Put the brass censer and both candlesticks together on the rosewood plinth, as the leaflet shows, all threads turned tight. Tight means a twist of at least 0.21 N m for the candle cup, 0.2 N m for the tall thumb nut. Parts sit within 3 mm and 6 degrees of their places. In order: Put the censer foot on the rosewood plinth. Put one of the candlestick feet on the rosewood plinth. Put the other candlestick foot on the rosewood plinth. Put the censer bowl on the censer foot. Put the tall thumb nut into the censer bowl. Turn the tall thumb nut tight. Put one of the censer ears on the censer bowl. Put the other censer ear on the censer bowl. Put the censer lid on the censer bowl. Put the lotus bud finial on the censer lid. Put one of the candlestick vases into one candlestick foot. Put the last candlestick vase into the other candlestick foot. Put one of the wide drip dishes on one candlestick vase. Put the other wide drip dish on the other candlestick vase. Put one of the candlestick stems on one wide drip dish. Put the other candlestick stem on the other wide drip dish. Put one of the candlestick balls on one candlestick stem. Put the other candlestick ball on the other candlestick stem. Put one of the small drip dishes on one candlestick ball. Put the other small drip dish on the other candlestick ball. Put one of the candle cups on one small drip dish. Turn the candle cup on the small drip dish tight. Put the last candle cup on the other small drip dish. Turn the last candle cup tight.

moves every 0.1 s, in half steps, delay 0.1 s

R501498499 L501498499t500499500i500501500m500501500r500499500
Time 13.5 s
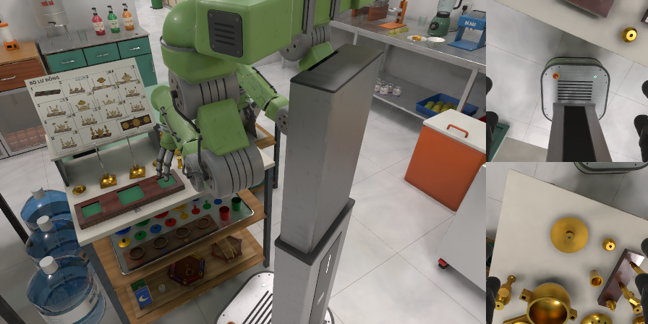C538 R491673535500600500439500421126t518426647i518574647m482574647r482426647e537633478 L438673472500600500561500579126t518574647i518426647m482426647r482574647e474625405

L486496494500486500500t500494500i500506500m500506500r500494500
L461492486499466499500t500488500i500512500m500512500r500488500
L439488479497446497500t500489500i500511500m500511500r500488500
R500500497 L426484477499436496500t500491500i500511500m500511500r500489500
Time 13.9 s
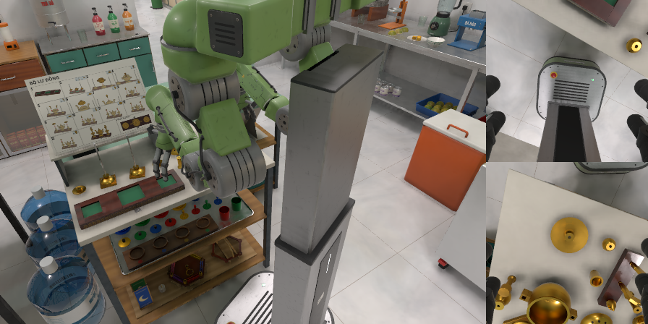C538 R491673536500600500439500421126t518426647i518574647m482574647r482426647e537633478 L433672470501600500548500588114t518565647i518435647m482435647r482565647e473625406

L424484474499432496500t500494500i500511500m500511500r500489500
L422484470499430496500t500495500i500511500m500511500r500489500
L426484465499430496500t500495500i500511500m500511500r500489500
L429482462500430497500t500493500i500511500m500511500r500489500
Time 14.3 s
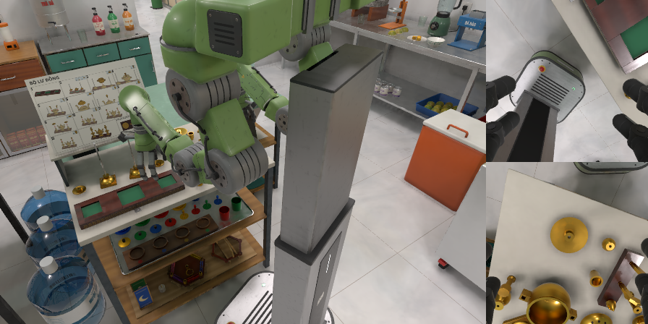C538 R491674535500600500439500421126t518426647i518574647m482574647r482426647e537633478 L418669465505600500501500600092t518556647i518448647m482448647r482551647e467624410

L436482461500430497500t500492500i500511500m500511500r500489500
L444484459500430497500t500491500i500511500m500511500r500488500e476492500
L450486456502430496500t500491500i500512500m500512500r500488500e482494495
L455486452503430497500t500491500i500505500m500505500r500495500e488490489
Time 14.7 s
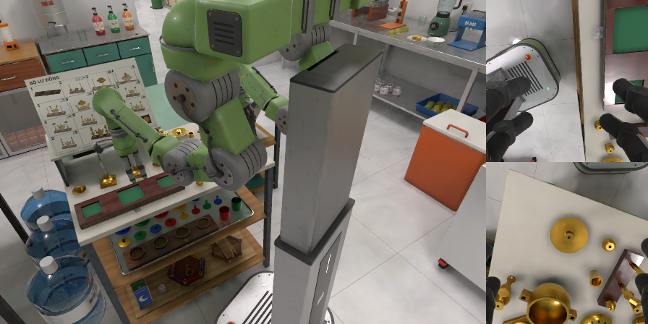C538 R491673535500600500439500421126t518426647i518574647m482574647r482426647e537632478 L403666455507600505447500585066t518545647i518463647m482463647r482536647e461623410

L461488447503432497500t500492500i500505500m500505500r500495500e491496487
L464486444501432499500t500490500i500503500m500503500e494500484
L467486441503430497500t500496499i500509498m500509498r500491498e495504486
L468484440503430497500t500485496i500525493m500525493r500475493e498500483
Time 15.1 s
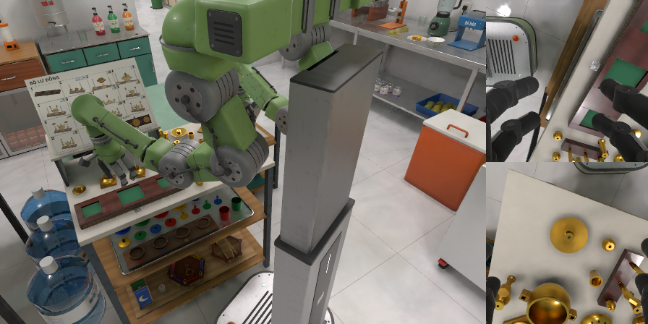C538 R491674535500600500439500421126t518426647i518574647m482574647r482426647e537633478 L396664445506599510416500554051t518535647i518468647m482468647r482532647e460623408

L470486439503430497500t500498500i500501500m500501500r500499500e501500483
L471486437503432500500t500500501i500493502m500493502r500508502
L475486436503432500500i500487503m500487503
L478484436503430500500e505506485
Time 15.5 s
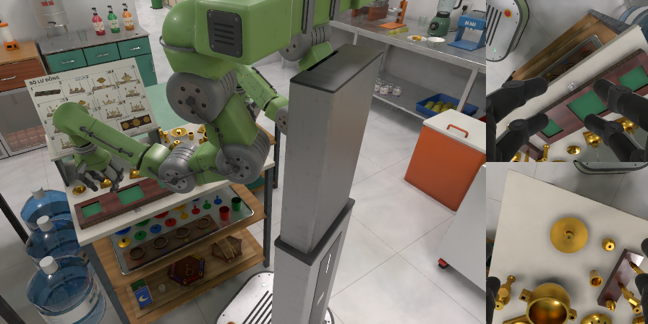C538 R491673535500600500439500421126t518426647i518574647m482574647r482426647e537633478 L390661433501599515400500507042t518531646i518473646m482473646r482527646e460623404

L478484436503430500500e506502486
L480484435504430502500e505504488
L478484434504430502500
L479482431504430502500
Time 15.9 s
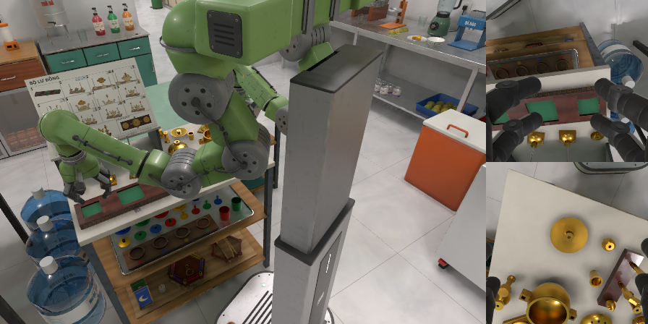C538 R491674535500600500439500421126t518426647i518574647m482574647r482426647e537633478 L385658420493598517409500458046t518531647i518469647m482469647r482531647e461625401

L477480429503430503500
L477480429503432503500
L476480431501432504500
L477482432501434504500
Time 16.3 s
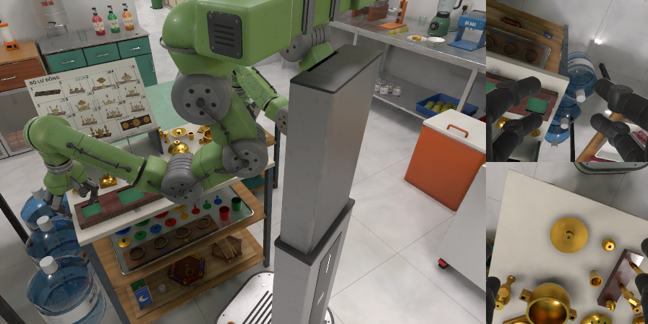C538 R491674535500600500439500421126t518426647i518574647m482574647r482426647e537633478 L380653403482598512445501416046t518531647i518469647m482469647r482531647e459627398

L481482439501442504500
L486484451500452503500
L491490468500468503500
hold
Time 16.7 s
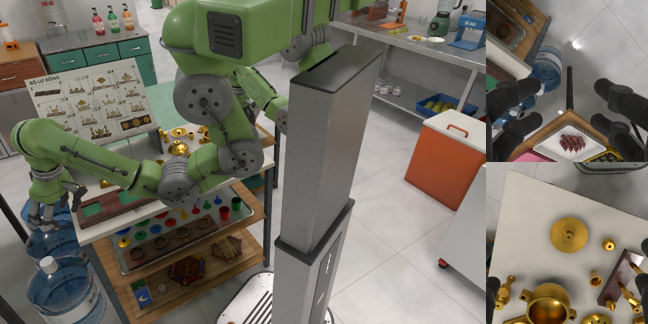C538 R491673535500600500439500421126t518426647i518574647m482574647r482426647e537633478 L376651393477597506475500403046t518531647i518469647m482469647r482531647e457628397

hold
L503498500
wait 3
L504498499
hold
L504498499
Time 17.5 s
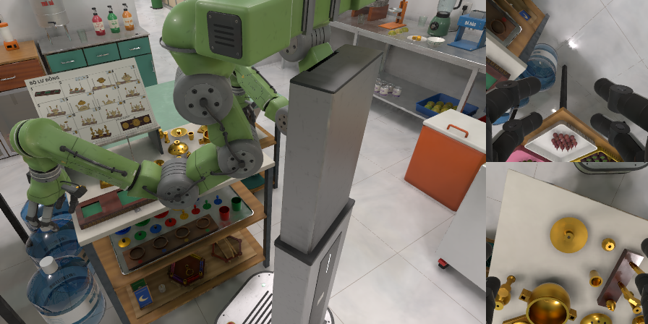C538 R491673535500600500439500421126t518426647i518574647m482574647r482426647e537633478 L376650392476597505478500402046t518531647i518469647m482469647r482531647e457629396

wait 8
B502499500
B510493499
B523484497
B534475495
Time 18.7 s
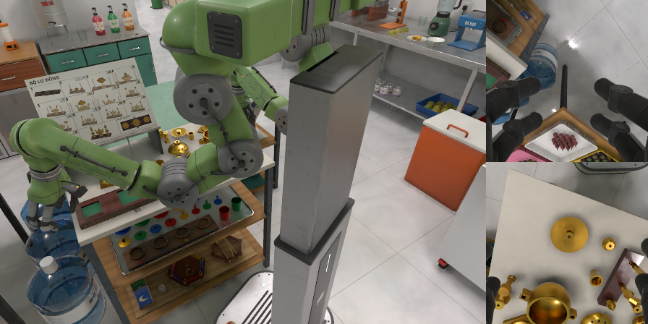C538 R491673536500600500439500421126t518426647i518574647m482574647r482426647e537633479 L376650393476597506478500403046t518531647i518469647m482469647r482531647e457629398

B539472494
B535475494
B523484496
hold
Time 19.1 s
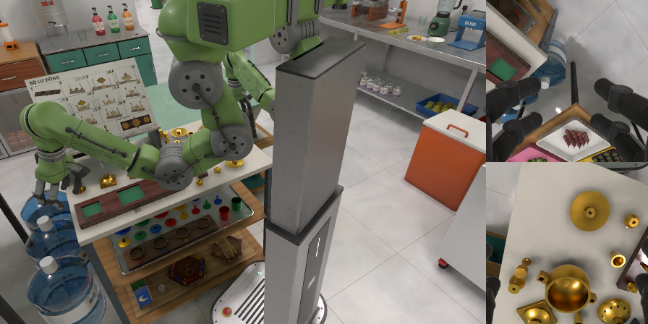C538 R487674555500600500438500422126t518426647i518574647m482574647r482426647e532633496 L370650414476597505476500403046t518531647i518469647m482469647r482531647e451629416

hold
hold
hold
hold
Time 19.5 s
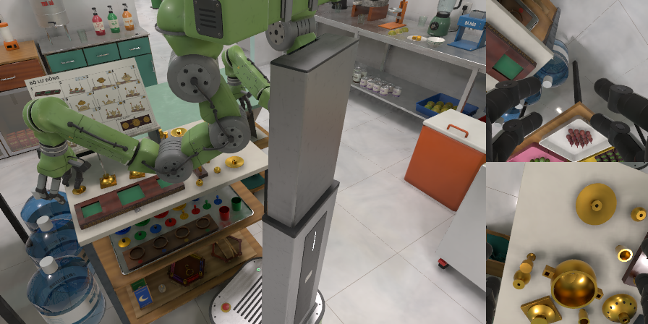C538 R487673556500600500437500422126t518426647i518574647m482574647r482426647e533633497 L370650414476597506476500403046t518531647i518469647m482469647r482531647e451629418

hold
hold
hold
hold
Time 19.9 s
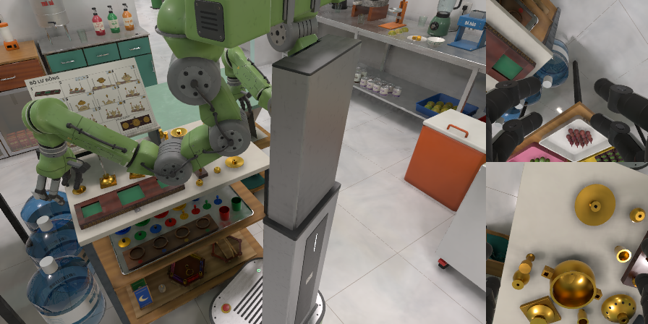C538 R487674557500600500437500422126t518426647i518574647m482574647r482426647e532633498 L369650416476597506476500403046t518531647i518469647m482469647r482531647e451629418

hold
R503496492 L503500492
R500506500e497508503 L500506500e497508500
R498524504e497522503 L498520504e497522500
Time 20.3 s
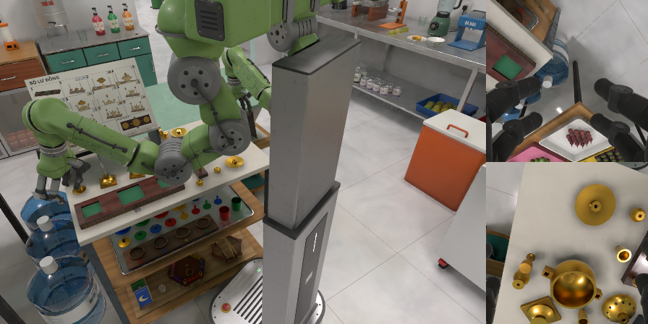C538 R487673556500600500437500422126t518426647i518574647m482574647r482426647e532633498 L370650415476597506476500403046t518531647i518469647m482469647r482531647e451629418

R500540506e500538500 L500538506e500538500
R501552501e501548499 L503550503e503548500
R501556499e501552499 L503556500e503554500
R503552497e501552499 L503552497e500552500
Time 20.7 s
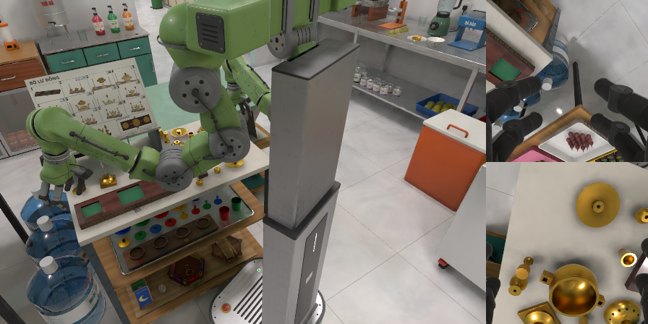C538 R486681557500600500437500422126t518426647i518574647m482574647r482426647e532640499 L369658416477597506476500403046t518531647i518469647m482469647r482531647e451636418

R503544497e500548500 L502544496e500548500
R503534497e499542501 L503534497e497540500
R501520499e499526501 L501520499e497524500
hold
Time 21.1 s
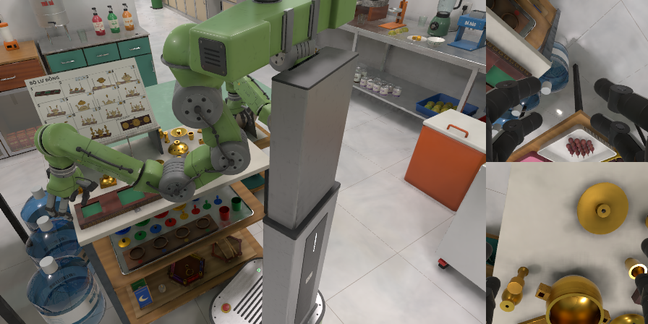C538 R487691556500600500437500422126t518426647i518574647m482574647r482426647e532650498 L369668416476597506476500403046t518531647i518469647m482469647r482531647e451646418

hold
hold
hold
R489502521503506503500t500504500i500496500m500496500r500504500
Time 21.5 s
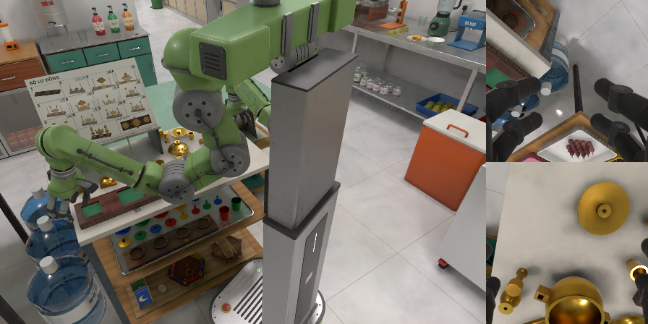C538 R487691557500600500437500422126t518426647i518574647m482574647r482426647e532651499 L369668416476597506476500403046t518531647i518469647m482469647r482531647e450646418

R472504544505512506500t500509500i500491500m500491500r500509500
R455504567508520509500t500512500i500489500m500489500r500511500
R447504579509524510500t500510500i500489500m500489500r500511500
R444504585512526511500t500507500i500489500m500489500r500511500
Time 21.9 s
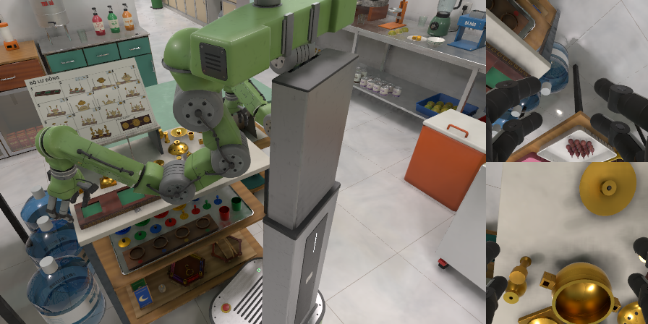C538 R481692564497600503431500427114t518435647i518565647m482565647r482435647e527653504 L369668416476597506476500403046t518531647i518469647m482469647r482531647e450647418

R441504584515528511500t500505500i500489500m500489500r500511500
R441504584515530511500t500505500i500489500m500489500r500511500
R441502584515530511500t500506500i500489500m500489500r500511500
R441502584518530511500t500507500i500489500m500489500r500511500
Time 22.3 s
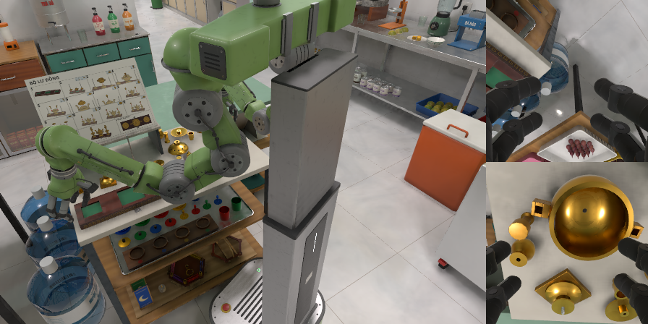C538 R468693582492599512419500442092t518444647i518552647m482552647r482449647e518656516 L369668416476597506476500403046t518531647i518469647m482469647r482531647e450647418

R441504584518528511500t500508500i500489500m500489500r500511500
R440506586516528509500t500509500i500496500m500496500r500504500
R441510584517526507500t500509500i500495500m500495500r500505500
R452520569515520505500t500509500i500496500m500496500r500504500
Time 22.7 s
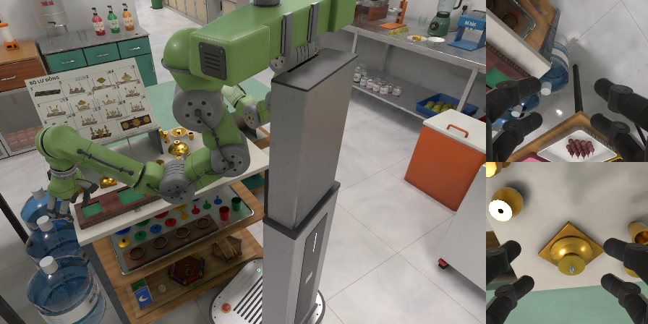C538 R455694600489596524408500460071t518453647i518540647m482540647r482460647e509654527 L369668416476597506476500403046t518531647i518469647m482469647r482531647e450647418

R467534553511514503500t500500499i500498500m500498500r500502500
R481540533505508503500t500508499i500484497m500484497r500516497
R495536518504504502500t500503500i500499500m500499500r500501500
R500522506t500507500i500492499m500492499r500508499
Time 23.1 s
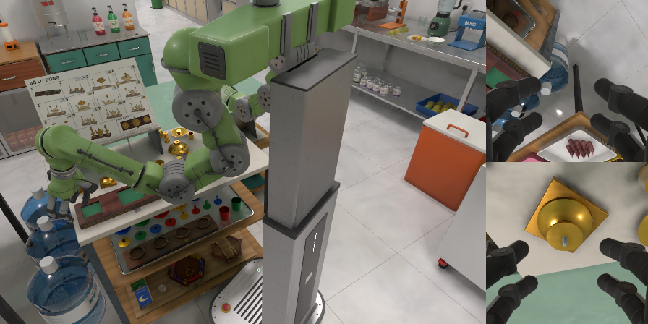C538 R447701612491594532404501471058t518460646i518534647m482534647r482466647e502651534 L369668416476597506476500403046t518531647i518469647m482469647r482531647e451647418

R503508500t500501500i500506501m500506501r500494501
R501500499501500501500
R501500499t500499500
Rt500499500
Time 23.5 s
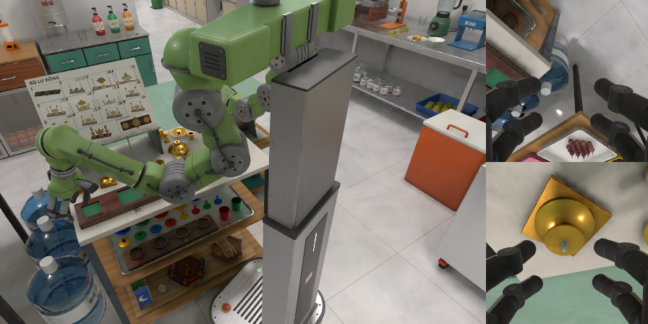C538 R447704613491594533404500471052t518465646i518533647m482533647r482467647e502652534 L369668416476597506476500403046t518531647i518469647m482469647r482531647e451647418

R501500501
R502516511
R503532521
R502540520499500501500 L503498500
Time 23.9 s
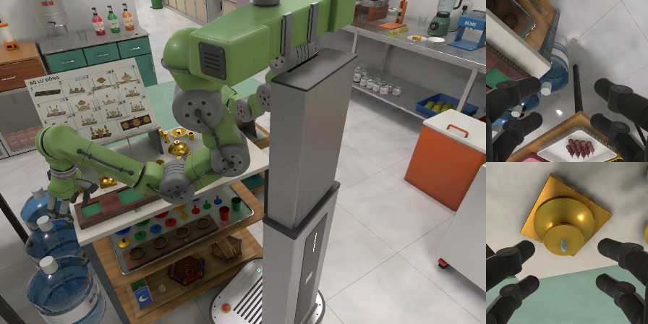C538 R446705614490594533404500471055t518465646i518535647m482535647r482465647e502652534 L369668416476597506476500403046t518531647i518469647m482469647r482531647e451647418

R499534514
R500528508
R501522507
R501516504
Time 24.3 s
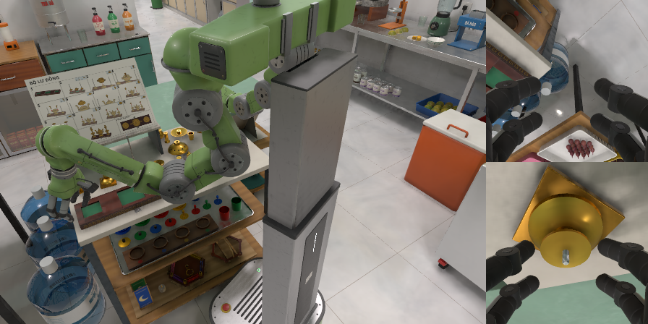C538 R446712617490594532404500471055t518465646i518535647m482535647r482465647e501651537 L369668416476597506476500403046t518531647i518469647m482469647r482531647e451647418

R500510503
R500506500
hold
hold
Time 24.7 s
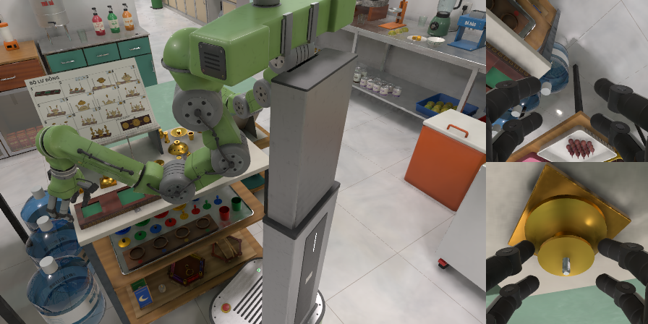C538 R446715618490594532404500471055t518465646i518535647m482535647r482465647e500650538 L369668416476597506476500403046t518531647i518469647m482469647r482531647e451647418

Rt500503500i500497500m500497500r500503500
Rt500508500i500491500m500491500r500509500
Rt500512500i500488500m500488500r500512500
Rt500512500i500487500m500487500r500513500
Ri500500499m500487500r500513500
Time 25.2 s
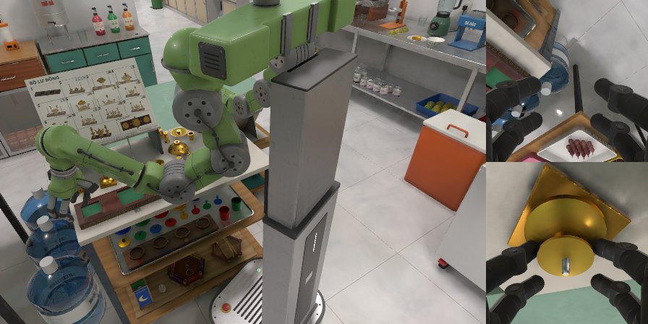C538 R446715618490594532404500471042t518472647i518530647m482528647r482472647e500650538 L369668416476597506476500403046t518531647i518469647m482469647r482531647e451646418

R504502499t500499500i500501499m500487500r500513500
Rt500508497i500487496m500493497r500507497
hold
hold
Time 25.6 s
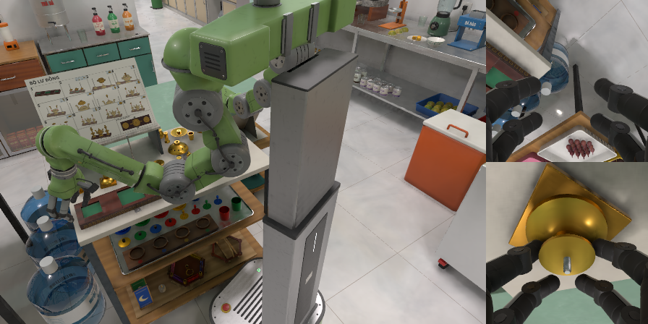C538 R446715618490594532404500471039t518474647i518529647m482514646r482486646e500650538 L370668416476597506476500403046t518531647i518469647m482469647r482531647e451647418

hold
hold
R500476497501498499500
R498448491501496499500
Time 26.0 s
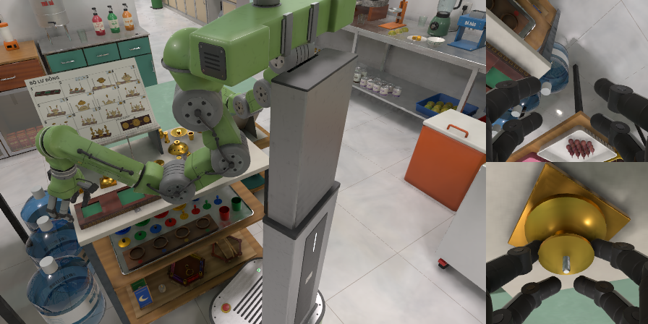C538 R446715618490594532404499471036t518475647i518526646m482514644r482487644e501650538 L369668416476597506476500403046t518531647i518469647m482469647r482531647e451647418

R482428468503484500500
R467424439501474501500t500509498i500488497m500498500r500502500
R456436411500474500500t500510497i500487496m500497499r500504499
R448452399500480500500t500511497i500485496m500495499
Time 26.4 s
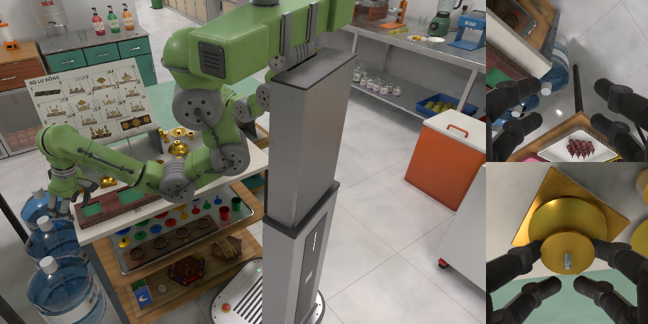C538 R440703607485594531409500458035t519475647i518525647m482512644r482488644e502653531 L369668416476597506476500403046t518531647i518469647m482469647r482531647e451646418

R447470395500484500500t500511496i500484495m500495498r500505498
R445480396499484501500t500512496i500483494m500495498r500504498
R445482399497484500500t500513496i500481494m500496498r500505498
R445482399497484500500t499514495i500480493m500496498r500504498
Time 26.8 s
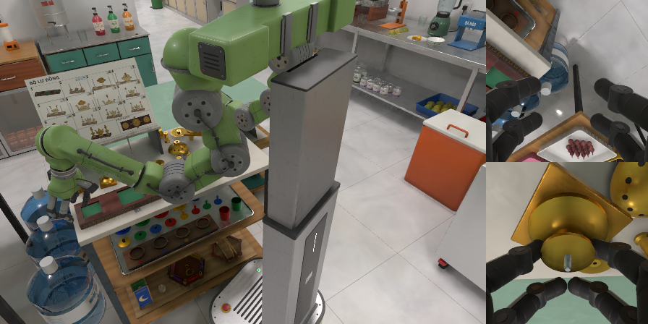C538 R431699588482594530414500448034t519475647i518525647m482507642r482492642e502655523 L369668416476597506476500403046t518531647i518469647m482469647r482531647e451646418

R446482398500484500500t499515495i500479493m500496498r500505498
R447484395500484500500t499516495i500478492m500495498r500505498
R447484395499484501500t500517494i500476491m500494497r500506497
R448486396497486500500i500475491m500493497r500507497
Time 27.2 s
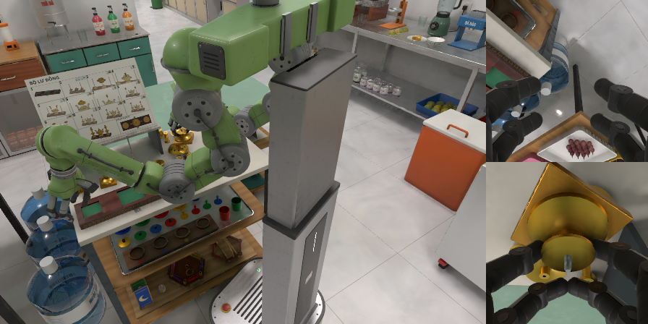C538 R420697567479594528421501439033t518476647i518525647m482506641r482494641e500656515 L369668416476597506476500403046t518531647i518469647m482469647r482531647e451646418

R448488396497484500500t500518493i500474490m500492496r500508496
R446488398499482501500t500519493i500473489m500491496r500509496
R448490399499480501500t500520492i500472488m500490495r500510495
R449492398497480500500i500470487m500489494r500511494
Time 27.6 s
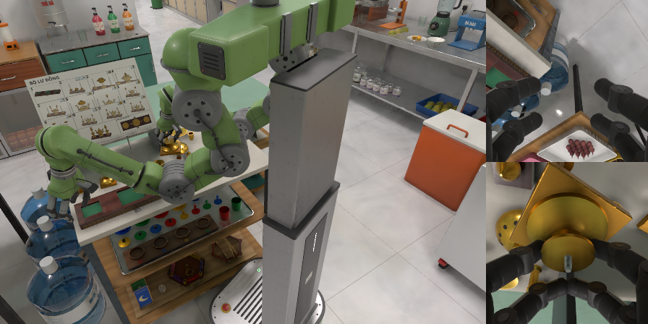C538 R407696543475594525430500429033t519476646i518525647m482506641r482494641e495655507 L369669416476597506476500403046t518531647i518469647m482469647r482531647e451646418

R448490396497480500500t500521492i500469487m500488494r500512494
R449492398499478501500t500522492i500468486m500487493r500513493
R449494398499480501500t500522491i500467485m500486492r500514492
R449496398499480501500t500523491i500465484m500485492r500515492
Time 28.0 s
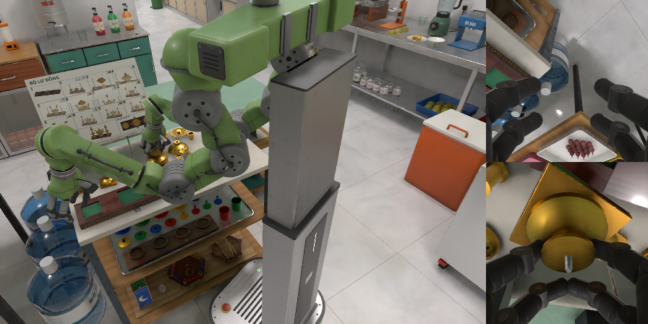C538 R398696524473594521439500421032t519477646i518525646m482506641r482495641e491654503 L369669416476597506476500403046t518531647i518469647m482469647r482531647e451646418

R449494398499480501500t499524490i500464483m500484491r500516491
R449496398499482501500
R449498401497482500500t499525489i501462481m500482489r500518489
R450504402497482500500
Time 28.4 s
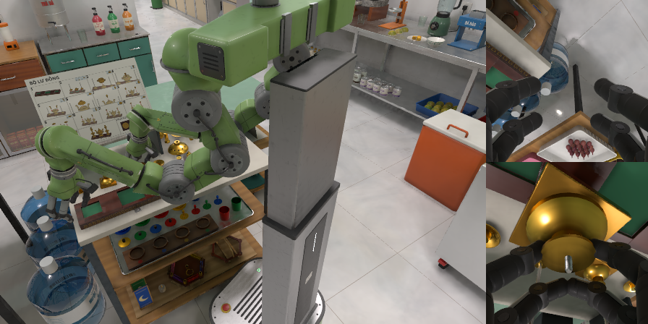C538 R387697503470594518450500413032t518477646i518524646m482505641r482495641e484650496 L369669416476597506476500403046t518531647i518469647m482469647r482531647e451647418

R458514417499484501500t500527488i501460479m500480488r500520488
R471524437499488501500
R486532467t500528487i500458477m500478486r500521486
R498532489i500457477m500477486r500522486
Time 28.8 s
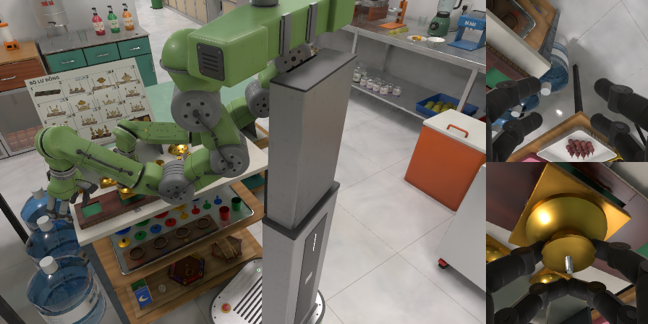C538 R378702486468594514459500409031t518478646i518524646m482505641r482495641e476645489 L369669416476597506476500403046t518531647i518469647m482469647r482531647e451647418

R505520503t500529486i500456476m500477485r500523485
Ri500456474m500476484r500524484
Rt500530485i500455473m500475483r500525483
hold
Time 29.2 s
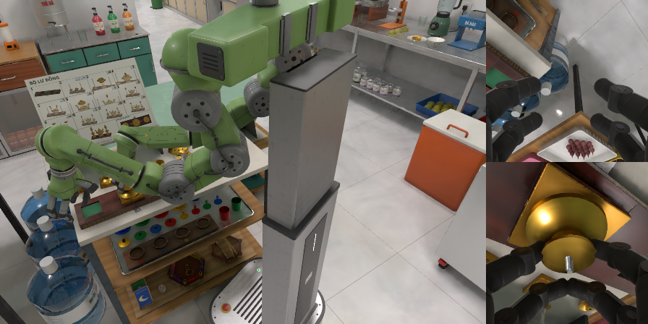C538 R378707486468594514459499409031t518478646i518524646m482505641r482495640e475645489 L369668416476597506476500403046t518531647i518469647m482469647r482531647e451646418

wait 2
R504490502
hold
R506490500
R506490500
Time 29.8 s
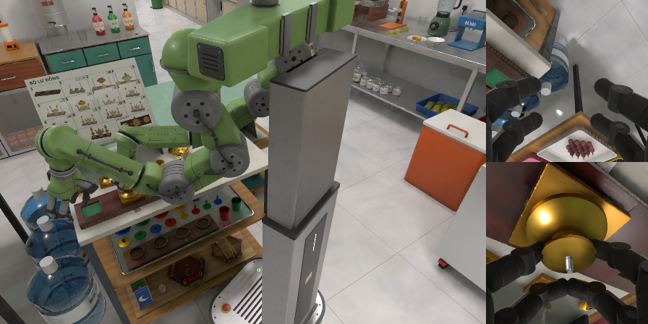C538 R378707486468594514459499409031t518478646i518524646m482505640r482495640e476645489 L369669416476597506476500403046t518531647i518469647m482469647r482531647e451646418

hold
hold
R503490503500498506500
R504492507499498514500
